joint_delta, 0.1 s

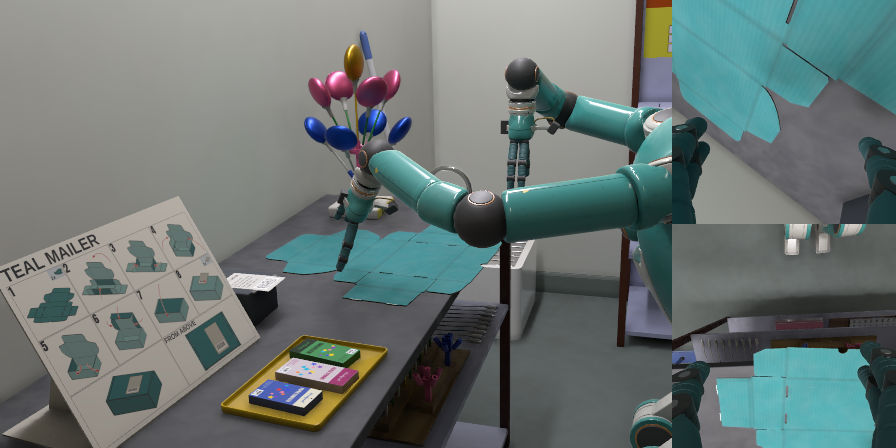R joints 105 68 -41 122 108 -112 -7, 405 -171 177, 0 0 -100, 0 100 0, 126, tips 0 -75 146, 12 74 147, -12 74 147. L joints 100 49 -50 72 72 -70 -26, 736 120 100, 48 -30 -83, -26 85 -46, 126, tips 0 75 145, 12 -74 147, -12 -74 147. Torso joints 366. Base. Camera 140 1588 593, 37 -89 -28, -93 -37 -6

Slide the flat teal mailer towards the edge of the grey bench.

R499500500500499501500500 L545474453441536457396500 B500500500
